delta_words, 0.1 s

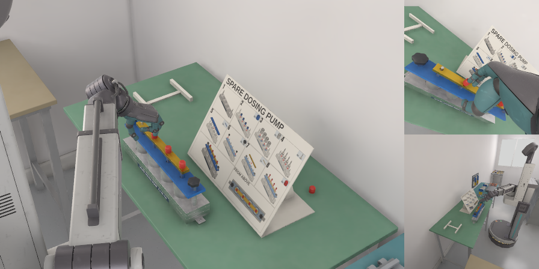R -178 1043 1309, 0 100 2, 89 -1 45, 42, tips 15 19 122, 24 77 123, 7 76 123, -8 31 78, -18 32 70. Base. Camera 1220, -1 63 78, 100 1 0

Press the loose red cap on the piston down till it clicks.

R right 1 down 12 tipaway 0 close 1t500501500i500499500m500500500r500500499l500500500 B500500500
